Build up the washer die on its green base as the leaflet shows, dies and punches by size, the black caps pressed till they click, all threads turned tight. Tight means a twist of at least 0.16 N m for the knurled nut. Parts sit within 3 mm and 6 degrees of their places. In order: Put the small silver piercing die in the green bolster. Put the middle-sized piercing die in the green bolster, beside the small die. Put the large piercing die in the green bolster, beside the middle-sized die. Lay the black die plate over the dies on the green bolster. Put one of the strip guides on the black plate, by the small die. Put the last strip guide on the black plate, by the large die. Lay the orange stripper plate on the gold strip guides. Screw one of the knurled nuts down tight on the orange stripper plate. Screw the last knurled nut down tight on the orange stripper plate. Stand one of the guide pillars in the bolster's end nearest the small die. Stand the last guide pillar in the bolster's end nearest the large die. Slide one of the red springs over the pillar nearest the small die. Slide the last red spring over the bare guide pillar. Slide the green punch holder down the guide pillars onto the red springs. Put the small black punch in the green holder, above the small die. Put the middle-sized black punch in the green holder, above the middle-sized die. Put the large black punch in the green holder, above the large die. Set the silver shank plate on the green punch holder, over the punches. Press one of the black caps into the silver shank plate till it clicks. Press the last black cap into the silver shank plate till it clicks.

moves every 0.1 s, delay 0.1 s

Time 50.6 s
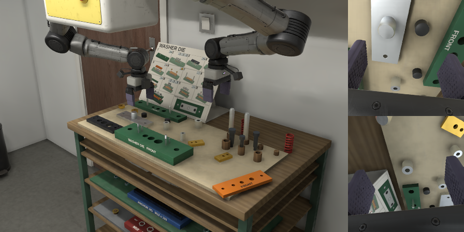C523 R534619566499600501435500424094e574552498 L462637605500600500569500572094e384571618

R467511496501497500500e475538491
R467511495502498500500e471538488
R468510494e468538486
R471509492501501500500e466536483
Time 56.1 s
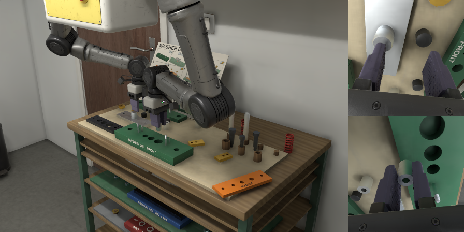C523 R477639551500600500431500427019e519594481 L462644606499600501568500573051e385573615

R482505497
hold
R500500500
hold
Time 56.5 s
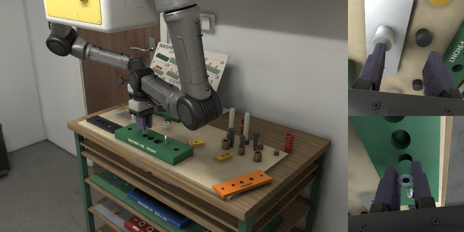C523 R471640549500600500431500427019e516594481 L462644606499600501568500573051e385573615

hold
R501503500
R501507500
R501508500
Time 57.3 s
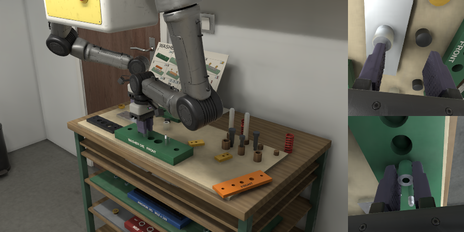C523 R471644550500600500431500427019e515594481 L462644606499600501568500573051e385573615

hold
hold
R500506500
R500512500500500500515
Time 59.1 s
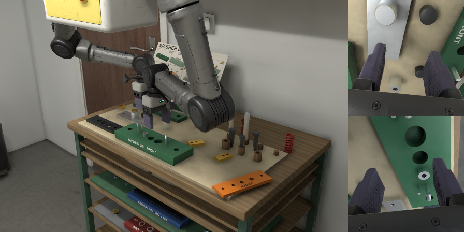C523 R489635543500600500422500438075e526591470 L473642596499600501568500573051e395579612

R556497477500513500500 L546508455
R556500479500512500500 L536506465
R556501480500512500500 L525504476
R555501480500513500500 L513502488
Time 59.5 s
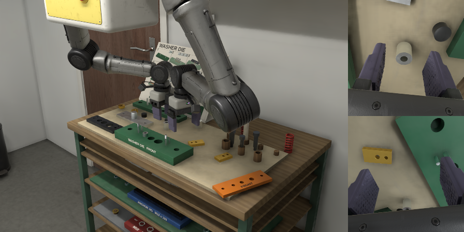C523 R512634534500600500412500453083e538583456 L488644581499600501569500572051e411586602

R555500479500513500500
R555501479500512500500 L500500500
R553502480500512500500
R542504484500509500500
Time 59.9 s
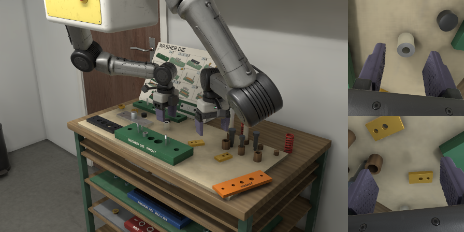C523 R535634525500600500405500470083e547574446 L490645580499600501569500573051e412586602

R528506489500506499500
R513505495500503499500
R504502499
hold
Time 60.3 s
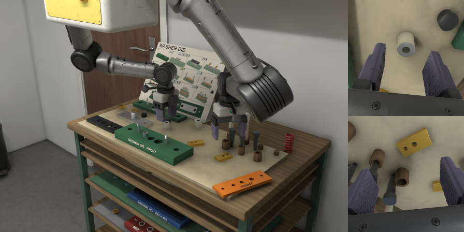C523 R543636522500600500403500475083e549571443 L489645580499600501569500572051e412586602

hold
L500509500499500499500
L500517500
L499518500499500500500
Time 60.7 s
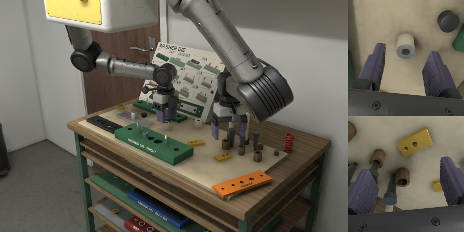C523 R543636523500600500403501475083e549571443 L489648580500600500569500572051e412587601

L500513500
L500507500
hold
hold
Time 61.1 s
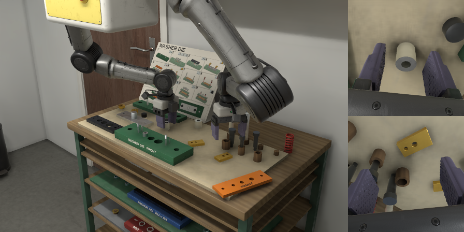C523 R543636522501600500403501475083e549571443 L489652580500600500569500572051e412587600

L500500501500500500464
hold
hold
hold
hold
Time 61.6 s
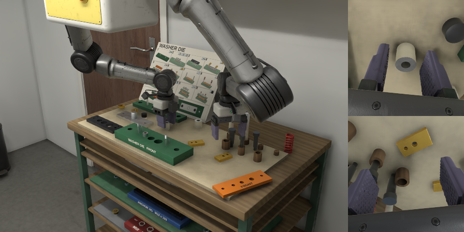C523 R543636523501600500403501475083e549571443 L489652580500600500569500572034e412587600

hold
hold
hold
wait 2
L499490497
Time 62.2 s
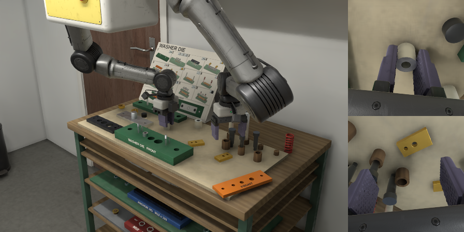C523 R543636522501600500403501475083e549571443 L489652580500600500569500572024e412587600

L497480492
L491475477
L486476461
L483479451
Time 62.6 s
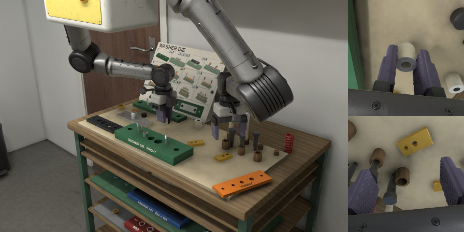C523 R543636523500600500403501475083e549571443 L487644574500600500569500573024e410587600

L482482449
L482488450
L482495452
L487505463
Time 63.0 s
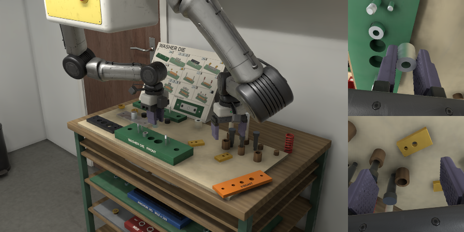C523 R543636523500600500403501475083e549571443 L479637550500600500569500573024e406591589

L492512478
L497510491
L499504497
hold
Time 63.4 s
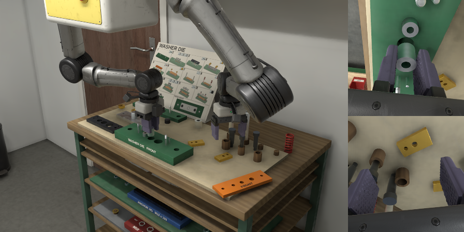C523 R543636522501600500403501475083e549571443 L476641544500600500569500573024e406593585

hold
L500503500
L500507500
L501508500
L501506500
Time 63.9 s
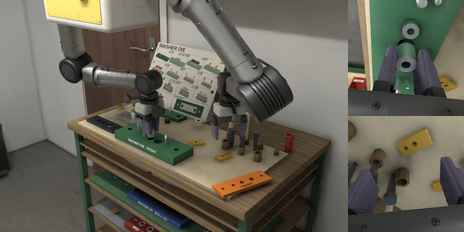C523 R543636522501600500403501475083e549571443 L476643544500600500569500572024e406593585

L500505500
L499505500
L500503500
hold
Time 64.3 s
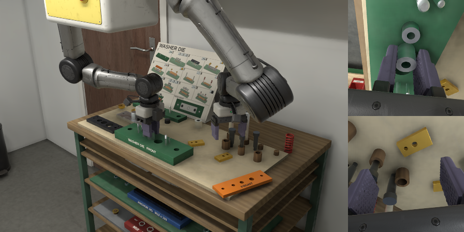C523 R543636522500600500403501475083e549571443 L476645544500600500569500572024e406593584

hold
hold
L500506500
L500512500500500500515
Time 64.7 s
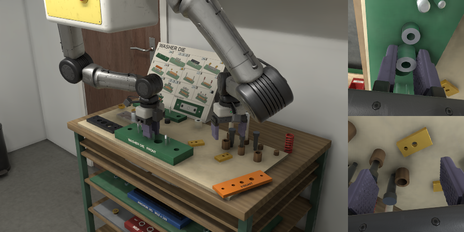C523 R543636523500600500403501475083e549571443 L477646544500600500569500572024e406593584

L499510500
hold
hold
hold
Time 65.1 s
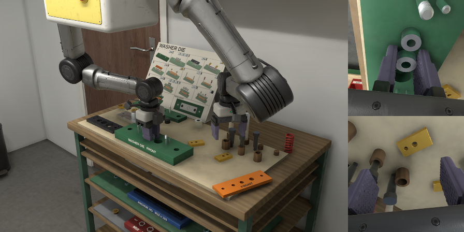C523 R543636523501600500403501475083e549571443 L477648544500600500569500572032e406593584

hold
hold
hold
L500487500500500500517
L504476503
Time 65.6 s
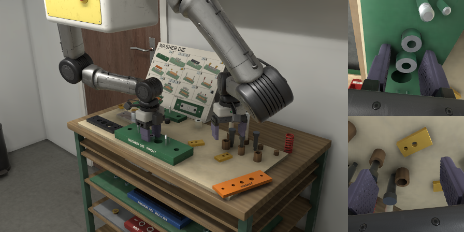C523 R543636522501600500403501475083e549571443 L476648544500600500569500572044e405593584

L519476516
L535486531501500500500
L546495541
L549502543
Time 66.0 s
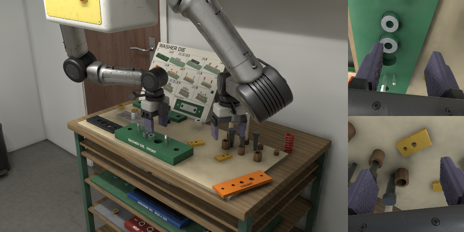C523 R543636523501600500403501475083e549571443 L486640553500600500569500573056e414591589

L550506544
L550506544
L550506544
L548505542
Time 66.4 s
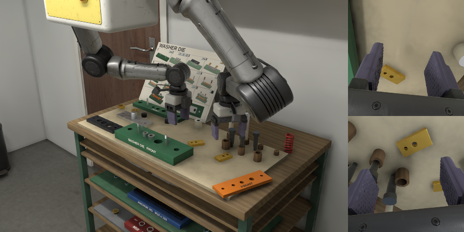C523 R543636523501600500403501475083e549571443 L507642571500600500569500572056e431587594

L538504534
L526503524
L512502512
hold
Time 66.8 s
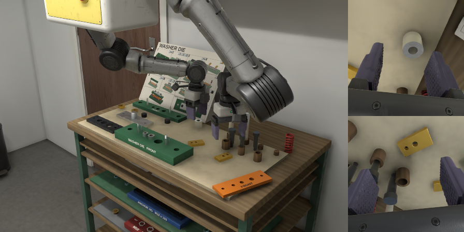C523 R543636523501600500403501475083e549571443 L521644584500600500569500572056e442583596

L500500499
hold
hold
hold
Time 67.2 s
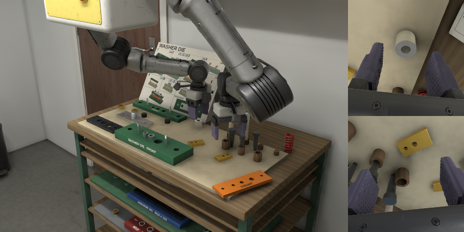C523 R543636523501600500403501475083e549571443 L522644584500600500569500572056e442583596

L500510500
L500518500
L499519499
L500513500
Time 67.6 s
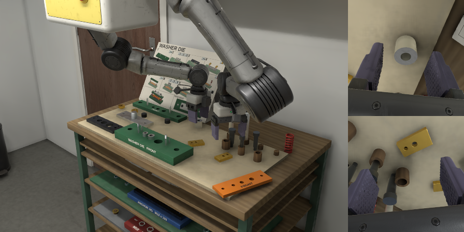C523 R543636522501600500403501475083e549571443 L521650584500600500569500572056e443583594

L500508501
hold
hold
L500499500500500500464
hold
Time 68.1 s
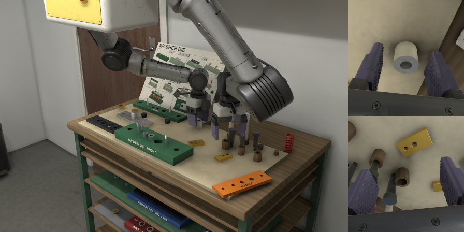C523 R543636522501600500403501475083e549571443 L521652584500600500569500572056e443583594

hold
L500500500
hold
hold
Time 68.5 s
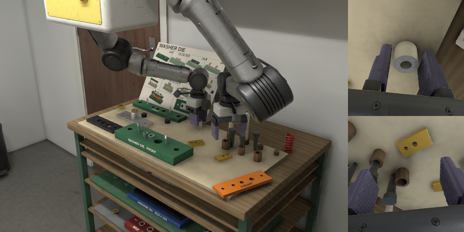C523 R543636523501600500403501475083e549571443 L521652584500600500569500572029e443583594

hold
hold
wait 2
L498489497
L493478491
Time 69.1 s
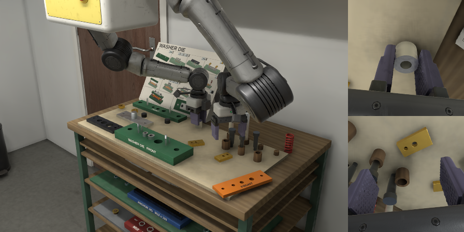C523 R543636522501600500403501475083e549571443 L521650584500600500569500572029e443584594

L480477476
L467484461
L459488451
L458488449
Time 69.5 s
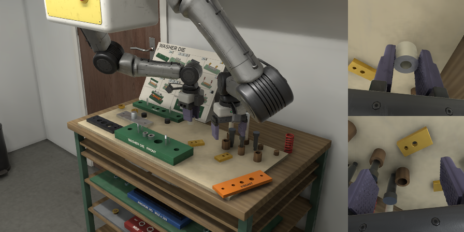C523 R543636522500600500403500475083e549571443 L509642570500600501569499572029e431588593

L459488450
L458489450
L458491450
L461494452
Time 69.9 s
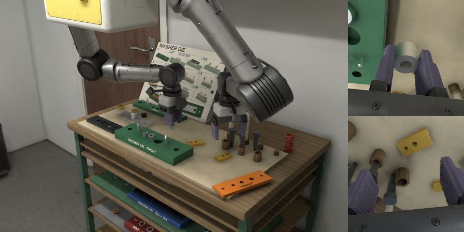C523 R543636522500600500403500475083e549571443 L492637549500600501569499573029e419592585

L470504464
L481512478
L492511491
L498504497
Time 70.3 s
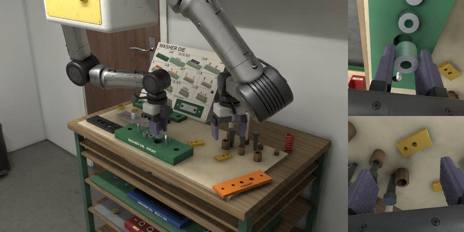C523 R543636522500600500403501475083e549571443 L483640538500600501569500573029e413594579

hold
hold
L500503500
L501507500
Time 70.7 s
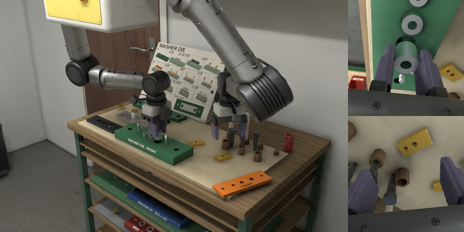C523 R543636523501600500403501475083e549571443 L483641538500600500569500572029e413594579

L501508500
L500507500
L500506500
L500504500
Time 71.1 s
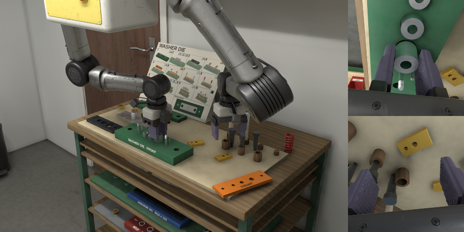C523 R543636523500600500403501475083e549571443 L483644538500600500569500572029e413594579

L500502500
hold
hold
hold
L500505501
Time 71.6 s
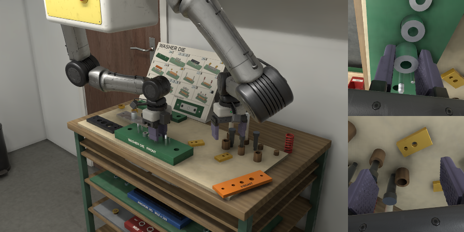C523 R543636523500600500403501475083e549571443 L483645538500600500569500572029e413594579

L500509501
L500509500
L500505499499500500515
hold
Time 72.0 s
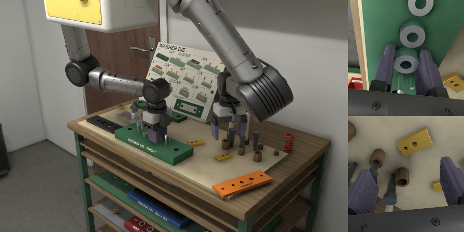C523 R543636523501600500403501475083e549571443 L483648538500600500569500572029e413594578

L500501500500500500500
hold
hold
hold
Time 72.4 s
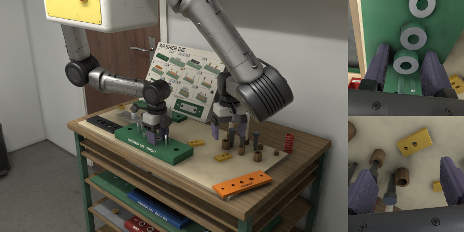C523 R543636523501600500403501475083e549571443 L483648538500600500569500572044e413594578

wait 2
L500488500500500500538
L498477503
L486475514
L472481526
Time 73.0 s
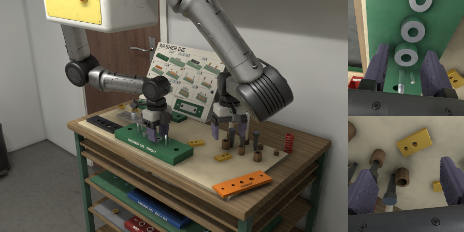C523 R543636522501600500403501475083e549571443 L483642538500600500569500572051e411594581

L460489536e461488534
L456497540
L455501542
L455503541
